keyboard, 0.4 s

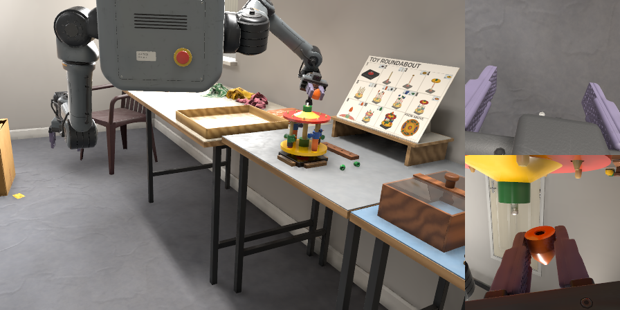R 310 257 1461, -5 18 -98, 98 22 -1, 28. L -675 546 1638, -13 97 20, 99 11 8, 94. Base. Camera 1300, 1 32 95, 100 -4 0

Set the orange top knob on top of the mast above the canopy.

R> a25 r3 s14 k8 l10 x28
